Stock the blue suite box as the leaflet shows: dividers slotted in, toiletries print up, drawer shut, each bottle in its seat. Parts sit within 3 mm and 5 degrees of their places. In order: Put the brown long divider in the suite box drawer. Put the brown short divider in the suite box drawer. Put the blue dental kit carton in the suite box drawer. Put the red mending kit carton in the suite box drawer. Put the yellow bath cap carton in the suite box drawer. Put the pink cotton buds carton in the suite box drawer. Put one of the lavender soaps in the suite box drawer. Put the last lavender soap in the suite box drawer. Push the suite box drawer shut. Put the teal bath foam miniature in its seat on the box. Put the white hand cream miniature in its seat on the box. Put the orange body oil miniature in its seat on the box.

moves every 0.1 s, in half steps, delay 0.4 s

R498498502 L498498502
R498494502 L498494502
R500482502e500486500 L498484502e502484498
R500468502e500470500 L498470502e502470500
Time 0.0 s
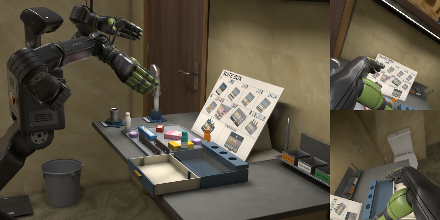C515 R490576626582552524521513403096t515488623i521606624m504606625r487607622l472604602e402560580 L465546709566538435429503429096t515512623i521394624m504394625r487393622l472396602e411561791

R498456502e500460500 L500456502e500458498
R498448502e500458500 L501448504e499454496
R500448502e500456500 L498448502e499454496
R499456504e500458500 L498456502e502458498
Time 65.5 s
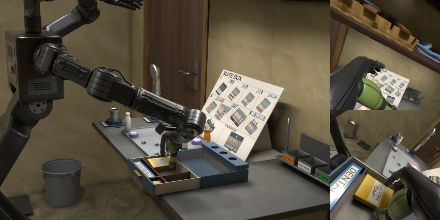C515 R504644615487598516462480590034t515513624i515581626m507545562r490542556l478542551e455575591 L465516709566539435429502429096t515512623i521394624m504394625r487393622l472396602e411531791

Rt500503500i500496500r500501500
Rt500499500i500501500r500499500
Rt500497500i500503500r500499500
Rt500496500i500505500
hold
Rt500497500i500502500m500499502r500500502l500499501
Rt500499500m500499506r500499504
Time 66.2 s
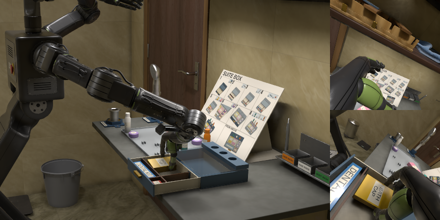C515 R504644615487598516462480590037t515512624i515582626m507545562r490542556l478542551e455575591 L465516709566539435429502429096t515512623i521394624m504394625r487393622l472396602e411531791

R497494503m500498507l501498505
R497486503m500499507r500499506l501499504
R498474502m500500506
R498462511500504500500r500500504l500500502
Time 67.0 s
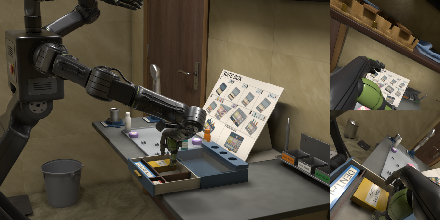C515 R504640616487598516462480590042t515508624i515586626m507543572r490540563l479540556e454574591 L466516709566539435429502429096t515512623i521394624m504394625r487393622l472396602e411531791

R512474596495528497500
R515478599495528497500
R515482599495528497500
R513486602495528497500
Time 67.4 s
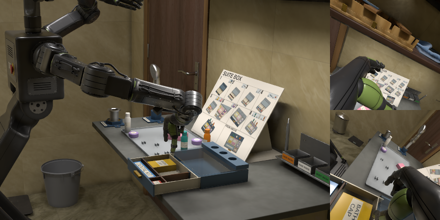C515 R507632628491598515473483595042t515508624i515586626m506543574r490540566l478540558e451571587 L465516709566538435429503430096t515512623i521394624m504394625r487393622l472396602e411531791

R513492600495528497500
R513496602495528497500e531498526
R513498600493528497500
R515502599493528497500
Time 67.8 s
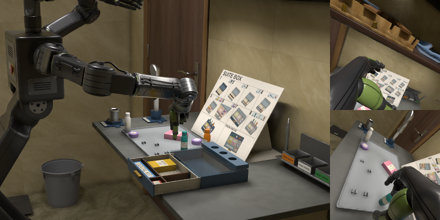C515 R510628650496599512493488599042t515508624i515586626m506543574r490540566l478540559e452570588 L466516709566539435429502429096t515512623i521394624m504394625r487393622l472396602e411531791

R515508599493528497500
R514512597493528497500
R511518592494526499500
R510522580496522499500e540500558
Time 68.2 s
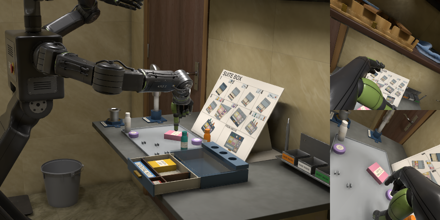C515 R514627672499600507514493599042t515508624i515586626m506543574r490540566l478540559e458570594 L465516709566538435429503429096t515512623i521394624m504394625r487393622l472396602e411531791

R508528564496518499500
R505530538498512498500
R501528514
R498516502
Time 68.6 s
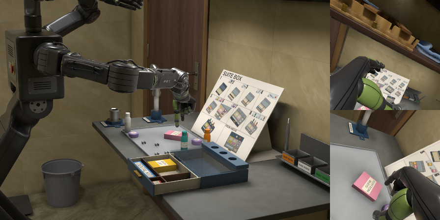C515 R518631693500600503534497594042t515508624i515586626m506543574r490540566l478540559e468572606 L466516709566539435429502429096t515512623i521394624m504394625r487393622l472396602e411531791

hold
hold
hold
R496510501t500496500i500503500
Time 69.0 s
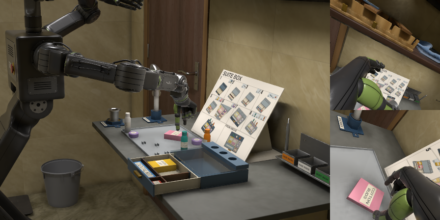C515 R519637700500600501540498592042t515508624i515586626m506543574r490540566l478540559e473573613 L466516709566539435429502429096t515512623i521394624m504394625r487393622l472396602e411531790

R498522500
R498528498
R498526500
R498520500
R496514501
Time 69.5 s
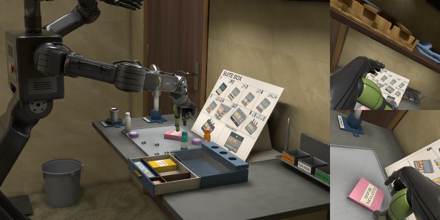C515 R519639700501600502540498592043t515507624i515586626m506543574r490540566l478540559e473574614 L465516709566538435429502429096t515512623i521394624m504394625r487393622l472396602e411531791

R496506501
hold
hold
R498498498t500505500i500497500
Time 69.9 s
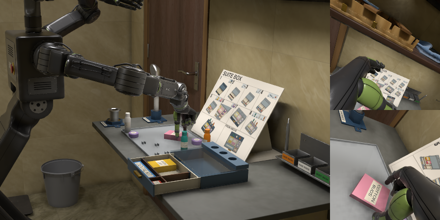C515 R519645700500600502540498592047t515504624i515589626m506543574r490540566l478540559e473576615 L466516709566539435429502429096t515512623i521394624m504394625r487393622l472396602e411531791

R500500498
Ri500497500
Rt500504500i500496500
Rt500504500
Rt500504500i500496500
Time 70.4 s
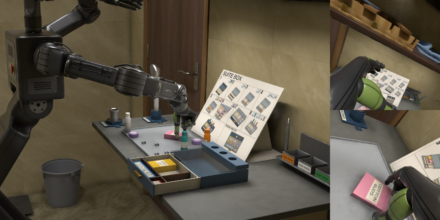C515 R519646699501600502540498592046t515505624i515588626m506543574r490540566l478540559e473577615 L465516709566538435429502429096t515512623i521394624m504394625r487393622l472396602e411531791

Rt500504500i500496500
R496494501t500499500i501500500
R496484499t501505500i501495500m500500499r500500499l501500500
R494470493500498498500t501510499i501489499m500500497r500500497l501500498
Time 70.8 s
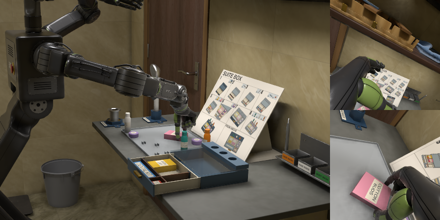C515 R519646699501600502540498592038t515511624i515583626m506543574r490540566l478540559e473577615 L466516709566539435429502429096t515512623i521394624m504394625r487393622l472396602e411531790

R484464475500494498500t501514498i501486498
R474464451499488496500m500500497r500500497l501500497
R469466427499482496500t501516498i501485498m500500497r500500497
R467472411497478497500m500500497l501500498
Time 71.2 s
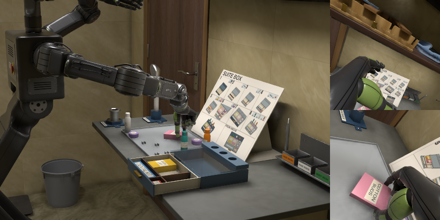C515 R519644699501600502540498592036t515512624i515582626m506543574r490540565l479540559e473576614 L466516709566539435429502429096t515512623i521394624m504394625r487393622l472396602e411531791

R469478402497476495500m500500497r500500497l500500498
R473480400499476494500m500500497l500500498
R479482398499476494500
R482484395499474494500m500500497r500501497l500501498
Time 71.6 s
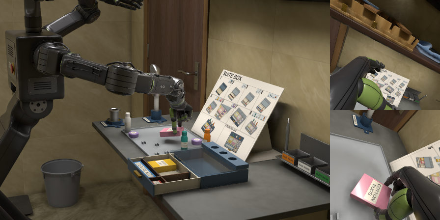C515 R514637686504600501530498595034t515513624i515580625m506543570r490540562l479540556e467573604 L465516709566538435429502430096t515512623i521394624m504394625r487393622l472396602e411531790

R486486394499474496500
R488488394499476496500
R492488395499476494500m500501498r500501499l500501499
R494490393501474494500
